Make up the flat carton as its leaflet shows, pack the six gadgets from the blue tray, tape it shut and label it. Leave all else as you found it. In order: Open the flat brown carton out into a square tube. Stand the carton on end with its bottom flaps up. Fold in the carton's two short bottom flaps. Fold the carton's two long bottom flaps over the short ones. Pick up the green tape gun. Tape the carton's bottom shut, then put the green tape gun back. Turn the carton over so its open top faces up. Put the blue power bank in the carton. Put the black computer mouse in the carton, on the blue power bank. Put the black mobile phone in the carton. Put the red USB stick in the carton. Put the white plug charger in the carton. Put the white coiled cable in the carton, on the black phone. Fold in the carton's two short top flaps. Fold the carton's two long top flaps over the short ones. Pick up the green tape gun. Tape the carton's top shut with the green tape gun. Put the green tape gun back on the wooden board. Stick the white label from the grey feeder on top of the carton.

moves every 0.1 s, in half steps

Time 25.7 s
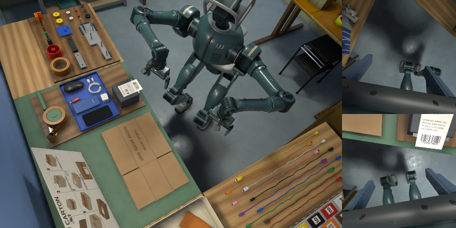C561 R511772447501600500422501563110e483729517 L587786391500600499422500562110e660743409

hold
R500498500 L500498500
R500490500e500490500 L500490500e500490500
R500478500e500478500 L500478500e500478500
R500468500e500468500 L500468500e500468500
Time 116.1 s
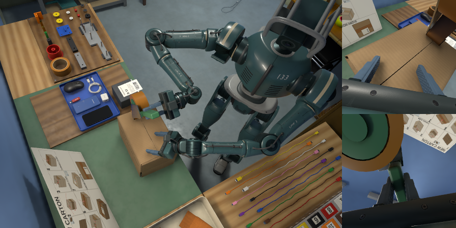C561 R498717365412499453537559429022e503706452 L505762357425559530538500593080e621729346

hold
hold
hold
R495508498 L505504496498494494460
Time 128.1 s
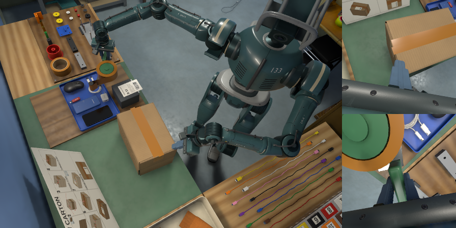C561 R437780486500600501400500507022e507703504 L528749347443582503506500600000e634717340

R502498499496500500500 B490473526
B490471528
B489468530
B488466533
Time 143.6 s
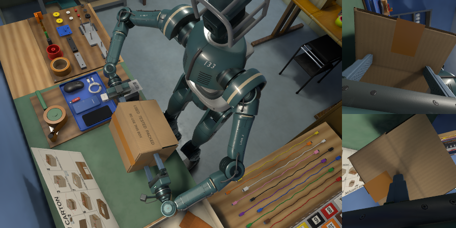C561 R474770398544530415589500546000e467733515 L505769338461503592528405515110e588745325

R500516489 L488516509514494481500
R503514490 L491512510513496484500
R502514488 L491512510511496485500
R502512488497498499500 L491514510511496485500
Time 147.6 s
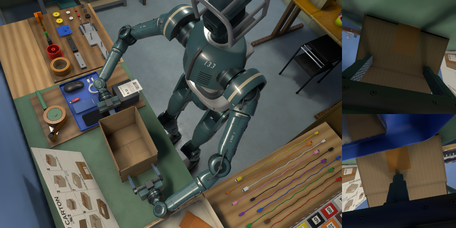C561 R461794393546530416588500548000e469747500 L494792334454529584413505451110e575743327

R468478554503484512540 L535474452484516504500
R453480570508476525540 L545466439474526506500
R457484565511468532540 L545466450467534509500
R455488559512466536540 L541466456464538512500
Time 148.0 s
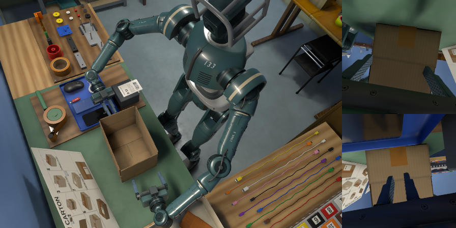C561 R454789405554542427577511563026e465739504 L502786324468542585406493468110e572735324

R455490559512466536540 L541466458462540513500
R455492559512464536539e479458495 L535466464461540511500
R453496560512464536500e480460493 L529466471461540511500
R452498558512464536500 L522466479464540512500
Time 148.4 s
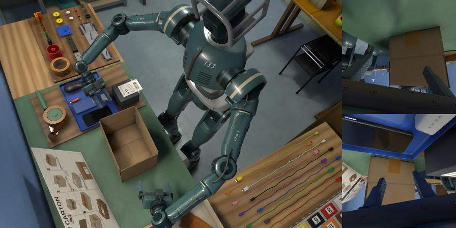C561 R444788418556563446553522582062e460731503 L510778316487563576402479501110e574726319

R452502558510464537500 L517466483464540512500
R452502558512464536500 L513466484463540510500
R450502559512464536500 L512466487463538510500
R450502559512464536500 L509466490464538512500
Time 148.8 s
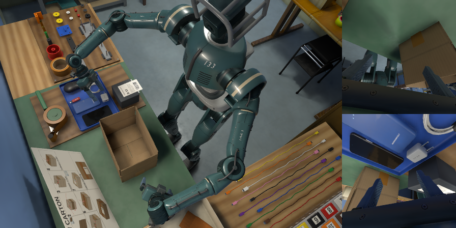C561 R434788431547582467523525594074e458726503 L513771312501581558410476536110e579718316

R450504559513464538500 L505466491462540513500
R449506555511466539500 L499464496462540513500e515462490
R448510557510466537500 L493462503464538512500
R448512557512464536500 L487462510464538512500
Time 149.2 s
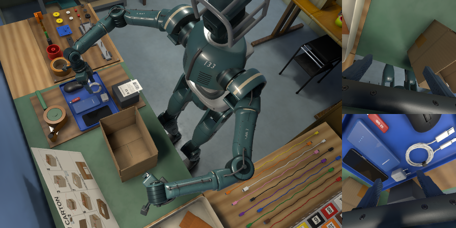C561 R423790444528595485491518598074e458722506 L513763311506595532428482567110e583710313

R447514556512464536500e500482517 L484462515464540512500
R446514554512464536500 L481462516462540513500
R449512550510468535500 L481464516466536511500
R469508530506480521500 L487478511479522506500
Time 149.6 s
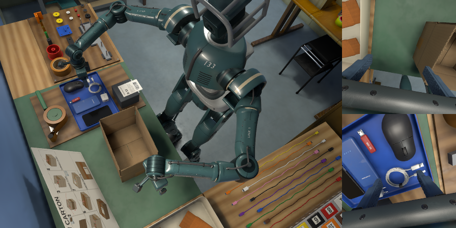C561 R412793456504600498463503593074e459719510 L509755314501600503452498587110e584705313

L495492504
R499500498
hold
B500500501
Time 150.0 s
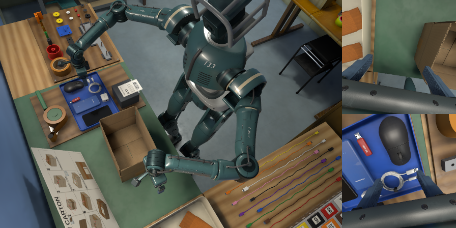C561 R410793457501600500460501592074e459719511 L509754315501600500454500589110e584704313

B503505511
B507513528
B510520543
B510522545
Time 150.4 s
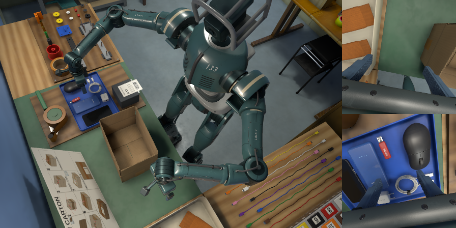C561 R411793440501600500453501588074e456718497 L519754305501600500448500585110e594704309

B508518536
B504509518
hold
hold
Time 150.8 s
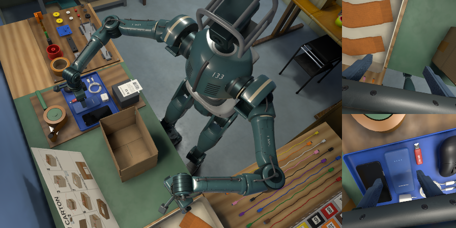C561 R413793423501600500448500585074e453719483 L530754296500600501442500582110e605704305

hold
hold
hold
hold
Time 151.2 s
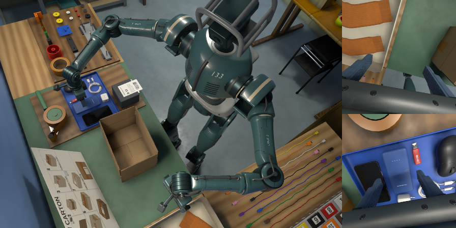C561 R412793424501600500448501585074e453718484 L529754297501600500442500582110e604704305

hold
hold
R503534497
R504566494501500502500
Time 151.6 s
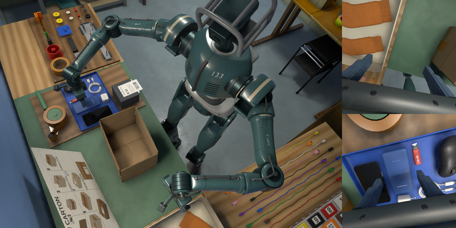C561 R413795424501600500448501585074e453720483 L529754297501600500442500582110e604704305

R503574497
R502560499499500503482
R501534502
R500510500500500500500
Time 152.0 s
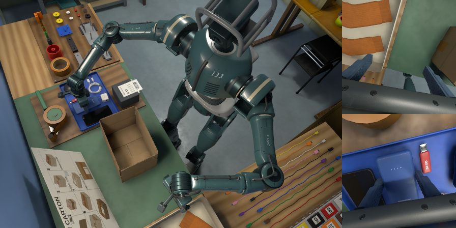C561 R413808423500600500448500585069e454725480 L529754297501600500442500582110e604704305

hold
R500496500
R500470500
R501436497
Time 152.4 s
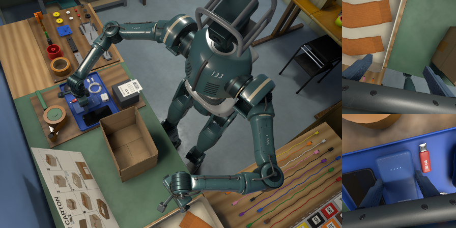C561 R413807423500600500448500585068e454724481 L529754297501600500442500582110e604704305

R515412488
R529402476
R541398462500502500500e494464507
R549394455e492464497
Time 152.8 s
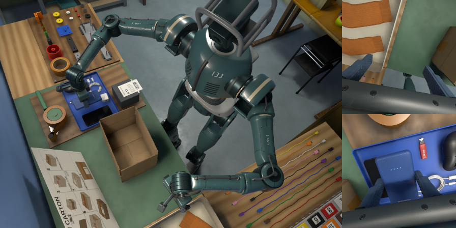C561 R418786418500600500448500586068e453717484 L529754297501600500442500582110e604704305

R554394451500502500500e492468490
R557402449500502500500
R566420439500504500500
R578442430
